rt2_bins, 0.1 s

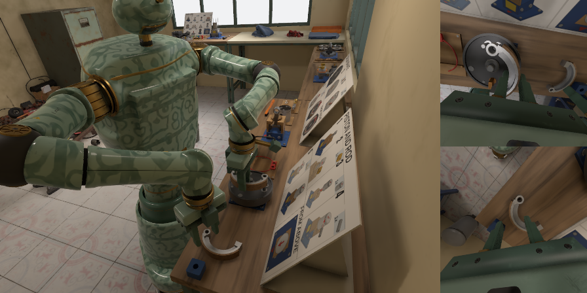R 463 -251 65, 0 1 -100, 31 95 1, 44. L 469 -69 94, 2 0 -100, 15 -99 0, 21. Base. Camera 755 -541 582, -51 67 -54, 82 56 -8

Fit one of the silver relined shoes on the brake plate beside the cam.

0 128 128 128 128 128 128 153 128 128 126 129 129 128 252 128 128 128
